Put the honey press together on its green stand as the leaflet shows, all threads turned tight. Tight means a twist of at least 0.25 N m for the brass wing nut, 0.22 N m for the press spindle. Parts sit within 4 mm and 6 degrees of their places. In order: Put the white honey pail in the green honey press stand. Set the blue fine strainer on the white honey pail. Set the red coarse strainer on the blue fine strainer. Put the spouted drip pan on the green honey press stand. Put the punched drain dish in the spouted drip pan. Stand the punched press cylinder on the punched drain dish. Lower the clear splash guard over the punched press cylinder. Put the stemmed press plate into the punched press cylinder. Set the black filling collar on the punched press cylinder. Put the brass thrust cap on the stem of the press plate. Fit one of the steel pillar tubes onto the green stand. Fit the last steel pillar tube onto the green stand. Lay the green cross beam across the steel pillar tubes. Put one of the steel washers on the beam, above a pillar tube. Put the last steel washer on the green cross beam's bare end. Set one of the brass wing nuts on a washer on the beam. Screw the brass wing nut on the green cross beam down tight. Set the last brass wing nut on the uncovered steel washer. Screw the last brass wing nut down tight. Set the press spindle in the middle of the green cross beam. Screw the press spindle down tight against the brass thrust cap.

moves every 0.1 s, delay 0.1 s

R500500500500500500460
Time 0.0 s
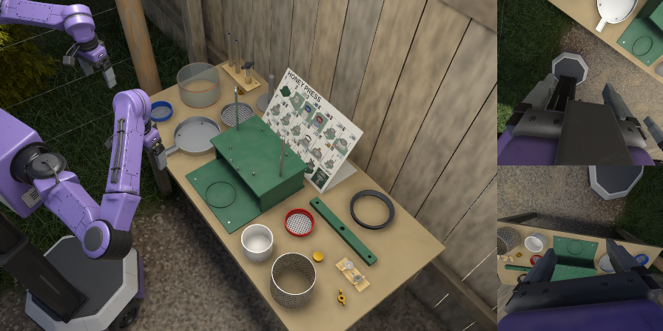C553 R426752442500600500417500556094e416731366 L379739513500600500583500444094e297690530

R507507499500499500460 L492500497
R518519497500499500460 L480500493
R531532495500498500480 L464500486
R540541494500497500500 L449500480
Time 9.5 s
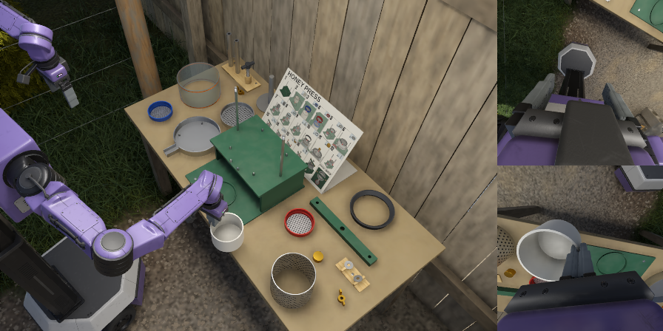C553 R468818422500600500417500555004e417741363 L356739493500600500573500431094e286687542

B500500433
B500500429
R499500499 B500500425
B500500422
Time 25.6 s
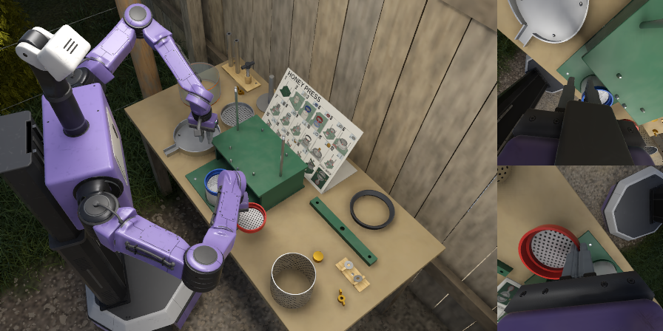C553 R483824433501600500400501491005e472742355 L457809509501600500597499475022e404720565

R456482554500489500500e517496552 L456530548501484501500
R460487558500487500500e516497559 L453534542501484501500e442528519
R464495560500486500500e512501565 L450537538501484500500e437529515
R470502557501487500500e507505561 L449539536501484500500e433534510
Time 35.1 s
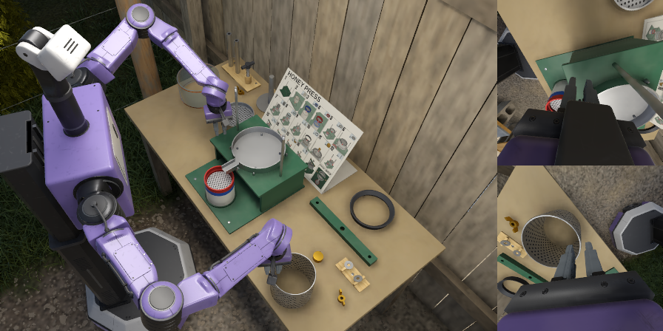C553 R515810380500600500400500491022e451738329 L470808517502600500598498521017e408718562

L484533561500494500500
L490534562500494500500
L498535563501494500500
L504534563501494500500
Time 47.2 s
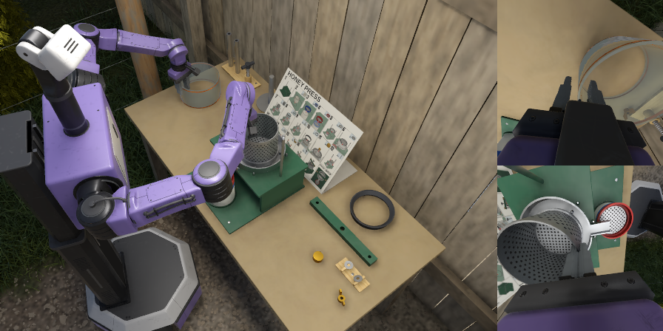C553 R493789490501600501419501442005e476730407 L426830596500600500564500577033e351745574

hold
hold
hold
R500497499 L500498500
R500485499 L500492500
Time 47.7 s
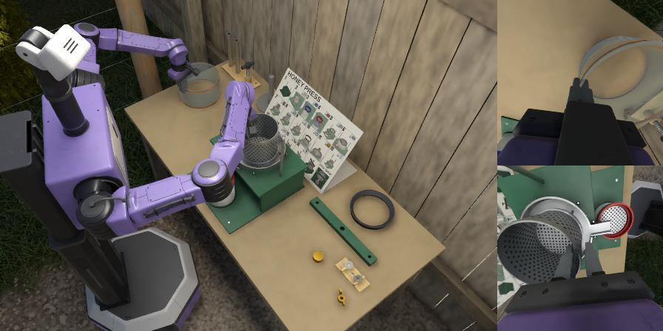C553 R493789490502600501418502442022e476730407 L426830596500600500564500577003e351745574

R500471497 L502483499
R504465487 L508470494
R510469474e503485476 L515459488
R520486459e507497463 L523449481501501500500
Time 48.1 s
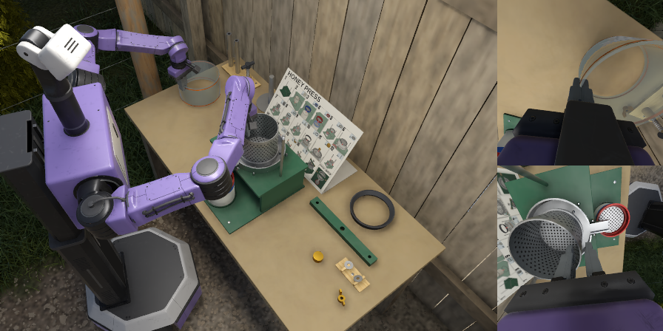C553 R493782489502600501418502442022e475725406 L427826595500600499564501577003e350746573

R528503448e508505454 L529444476500503500500
R533520444500500501500e508514454 L532441474500506500500
R533530445e506520456 L532440474500509499500
R533536448e503522459 L531440474500510499500
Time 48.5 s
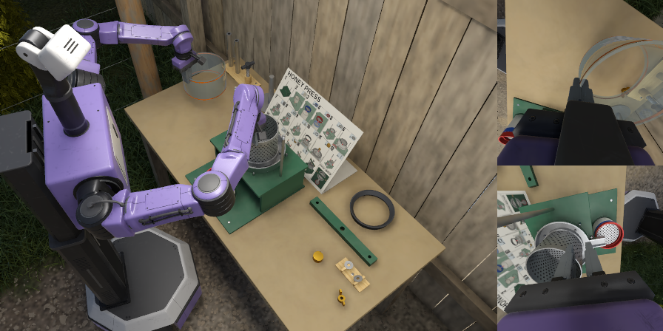C553 R503781471501600501418502442022e478727388 L437806587499600499567501574004e356736575

R533538450e501525463 L531440475500511499500
R533540451 L531441474501511500500
R534541452 L532440474501511499500
R534542452 L532440473501510499500
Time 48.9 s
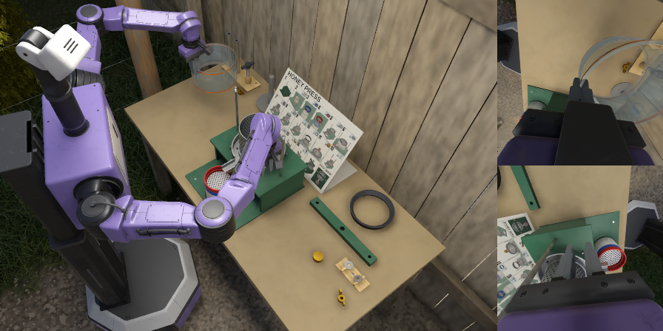C553 R513793456501600501419501442022e479734379 L446788580499600499575501566004e363726575

R534542452e496524478 L532441473500510499500
R533542453 L531441472500510499500
R533543453 L531442471500511499500
R533544453 L531443469500511499500
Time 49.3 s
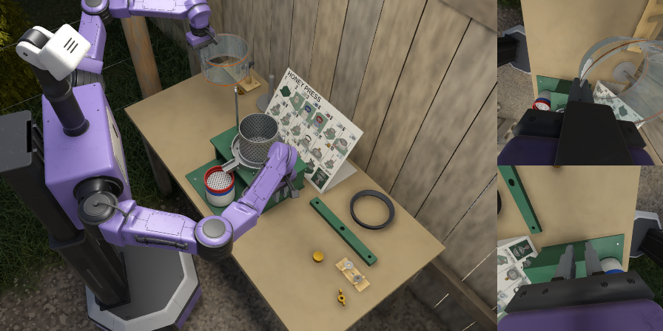C553 R524807440501600501419501442022e477741371 L457768571500600499583501556003e373711572

R533542454 L531444467500511499500
R529537460e498520498 L530445464501510499500
R524530467499500500500 L528446461501510499500
R515519480 L526450456500511499500
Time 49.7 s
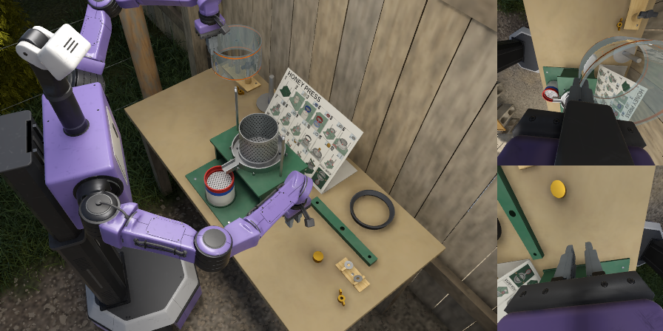C553 R536823423500600501419501442022e476750368 L469746558500600500590501544003e387697562

L523455451500511499500
L519466443500511499500
L515476437500511499500
L514486432500512500500
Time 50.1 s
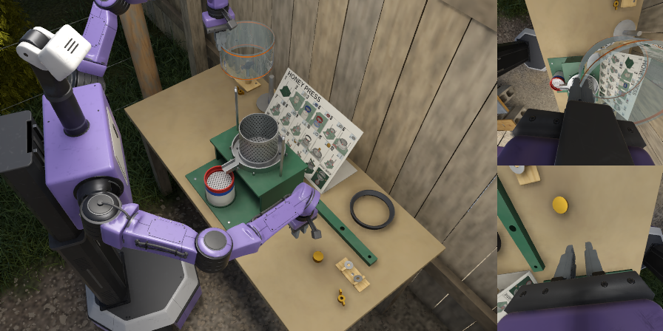C553 R539827420500600500419500442022e476751369 L476733543500600500594500533003e394691554

L514493431500512500500
L514500430500512500500
L515507432500511499500
L513520436500509499500
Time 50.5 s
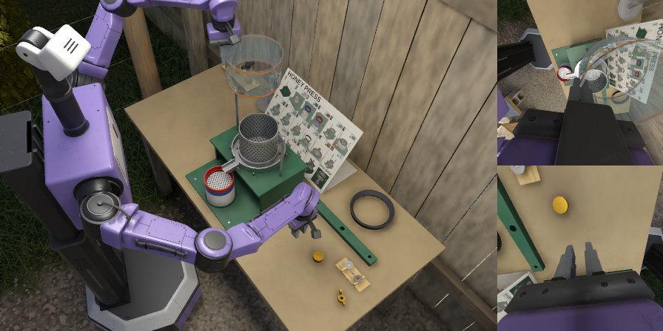C553 R539827420500600500419500442022e476751368 L481730520499600500598501520003e402688545

L512533444500507499500
L507548459499505499500
R500500500 L503560475
L499568489
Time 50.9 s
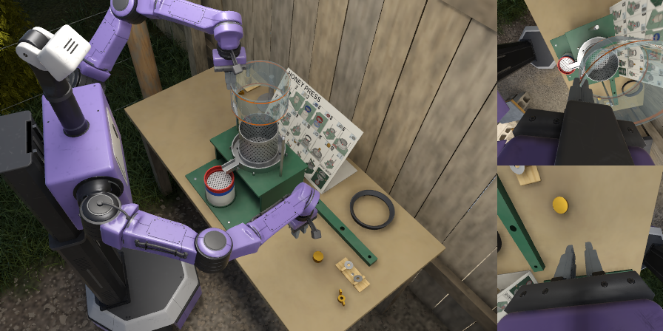C553 R539827420500600500419500442022e476751368 L485739500499600501599501510003e411690539

L497571497
L497571501
L496570501e510524511
L496563501
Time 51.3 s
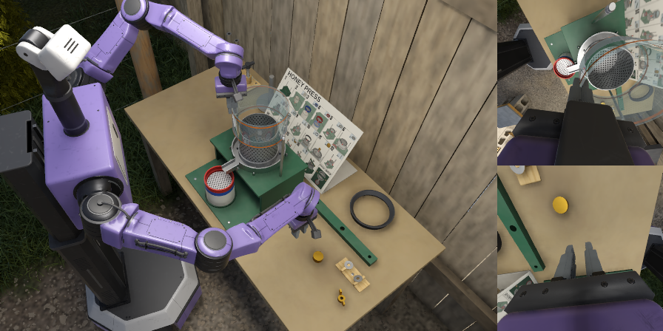C553 R539827420500600500419500442022e476751368 L485763497499600500600501509003e416699544

L497552501
L498532500
L498515500
L499504500
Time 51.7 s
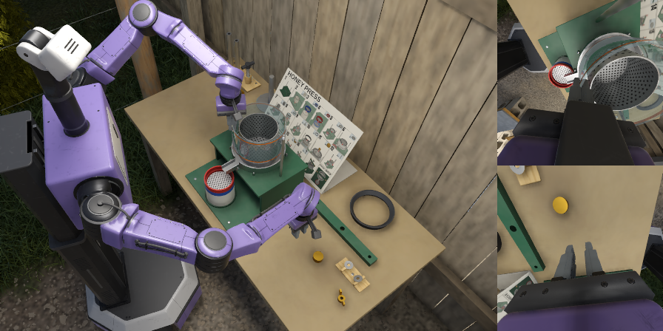C553 R539827420500600500419500442022e476751368 L484782497499600499600501509004e419705546

hold
hold
hold
L500506501500500498500
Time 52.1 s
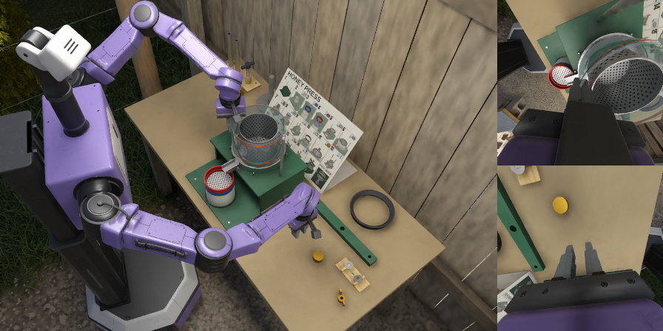C553 R539827420500600500419500442022e476751368 L484783497499600499600501509004e419706546

L500513501
L500519500
L500521500
L500521500
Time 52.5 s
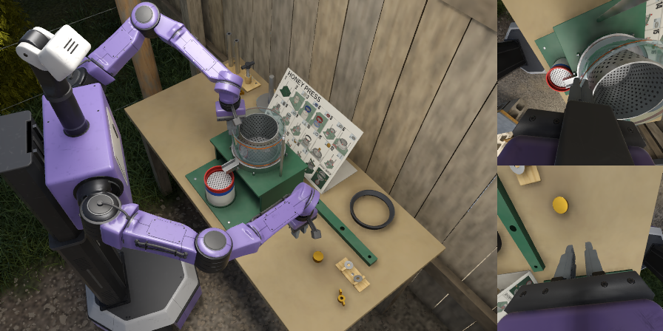C553 R539827420500600500419500442022e476751368 L484788498501600499600499509004e419707547

L499520500
L499514500
hold
hold
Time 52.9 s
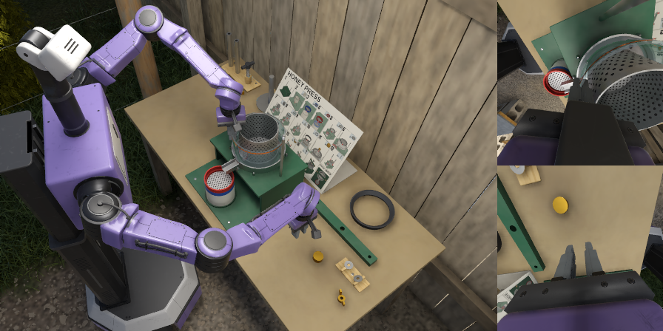C553 R539827420500600500419500442022e476751368 L484794498501600499600499509004e421711547

L500500500500500499500
hold
hold
L500500500500500500510
L500500500500500500509
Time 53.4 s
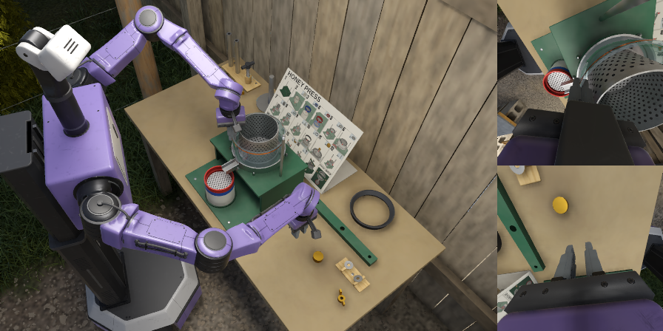C553 R539827420500600500419500442022e476751368 L483794498501600500600499509008e421711547

hold
hold
L500492500
L500479500
L498469507
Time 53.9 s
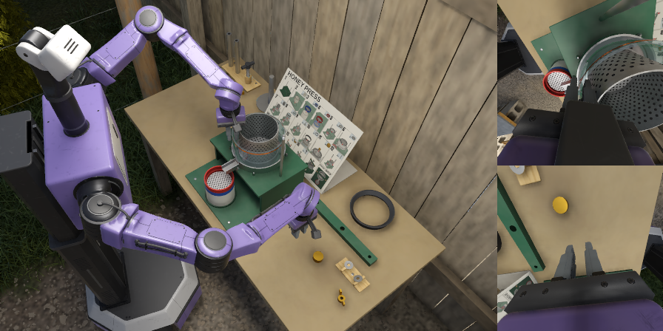C553 R539827420500600500419500442022e476751368 L484793498501600500600499509012e420710547

L493466519
L487469535
L481473549
L478479559
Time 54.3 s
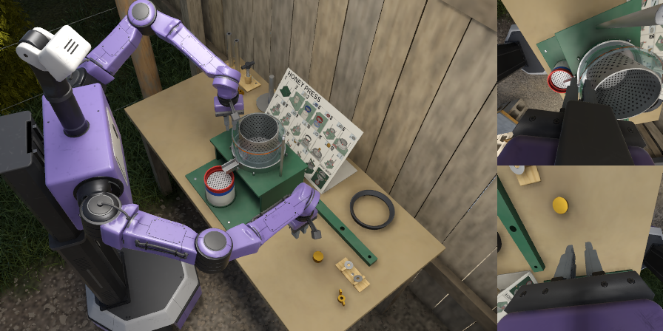C553 R539827419500600500419500442022e476751368 L482783503501600500600499509012e415706550

L480483564
L489491566
L504501566
L520512563
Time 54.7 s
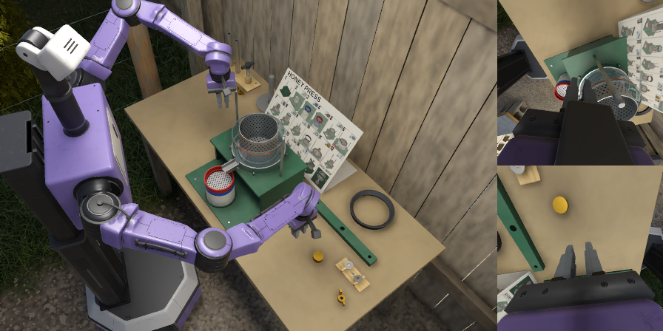C553 R539826420500600500419500442022e476751368 L475777526502600499600499509012e399706562

L532521559
L537529553
L537536549
L530545544501500500500
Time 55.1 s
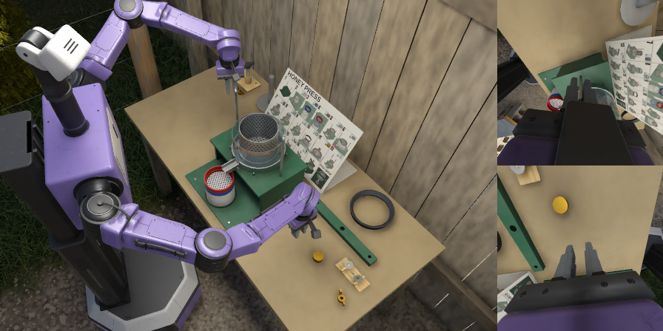C553 R539827420500600500419500442022e476751368 L484783544501600499600500509012e403710561

L521554539
L513557533
L508552527
L505538519
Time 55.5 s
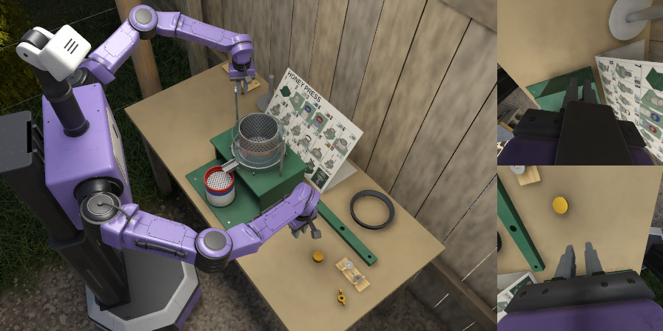C553 R539827420501600500419500442022e476751368 L492799558500600499600500509012e412720560

L503522510
hold
hold
hold
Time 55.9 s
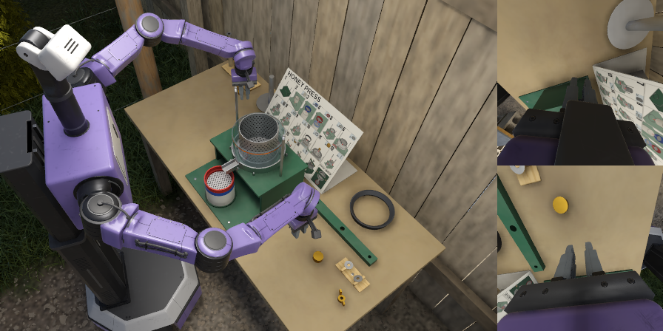C553 R539827420500600500419500442022e476751368 L494809563500600500600500509012e414726559

R500499500 L500499500
R500494500e500495499 L500494500e501493499
R500486500e500487498 L500486500e501485500
R499477500e500479498 L500477500e500478499
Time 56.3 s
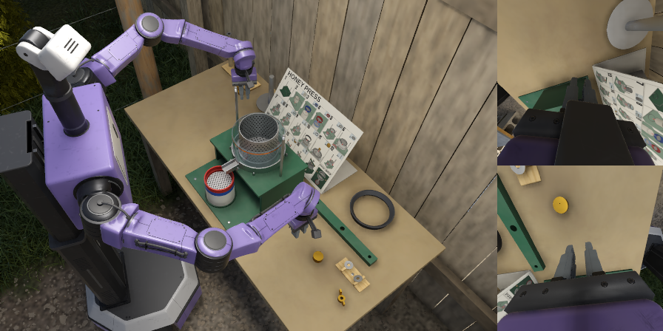C553 R539825420500600500419500442022e476749368 L494807563501600500600499509012e414724559

R499473500e500476498 L499473500e499476500
R499476500e500478498 L499476500e500477501
R500481499e499480500 L500481500e501480500
Re499486501 Le502486500
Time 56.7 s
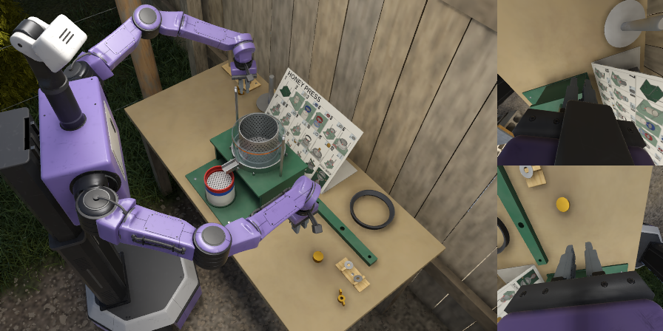C553 R539817420501600500419501442022e476743368 L493800563501600500600499509012e414718559

hold
hold
hold
hold
